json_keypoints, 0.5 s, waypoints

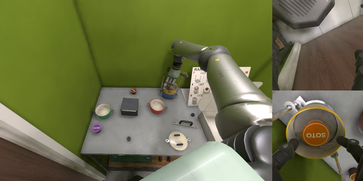R 605 -552 947, -2 3 -100, -51 86 4, 65, tips 0 -42 145, 23 82 143, 0 40 146, -23 83 143. L 163 196 755, -22 0 -98, -56 82 12, 126, tips 0 76 145, 23 -74 147, 0 -74 147, -23 -74 147. Base. Head -24 46. Camera 128 -35 1542, 63 -28 -72, -41 -91 0
{"right": {"points": [607.3, -555.5, 1066.6, 626.2, -588.1, 945.0, 582.8, -515.2, 948.4], "thumb": [0.0, -42.1, 144.9], "index": [23.0, 81.7, 142.7], "middle": [0.0, 40.4, 146.1], "ring": [-23.0, 82.6, 143.0]}, "left": {"points": [189.3, 196.4, 872.0, 122.1, 255.8, 763.9, 204.0, 136.2, 746.0], "thumb": [0.0, 75.7, 144.9], "index": [23.0, -74.0, 146.6], "middle": [0.0, -74.0, 146.5], "ring": [-23.0, -74.0, 146.6]}, "base": [0.0, 0.0, 0.000], "head": [-0.422, 0.800]}

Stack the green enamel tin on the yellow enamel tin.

{"right": {"points": [576.1, -476.7, 1106.6, 602.5, -519.7, 984.6, 546.2, -425.0, 988.8], "thumb": [0.0, -56.2, 144.9], "index": [23.0, 101.2, 129.8], "middle": [0.0, 54.6, 146.4], "ring": [-23.0, 101.6, 130.2]}, "left": {"points": [187.7, 196.8, 872.4, 121.8, 256.5, 763.6, 202.4, 135.8, 746.7]}, "base": [-0.2, -0.5, 0.000], "head": [-0.404, 0.801]}
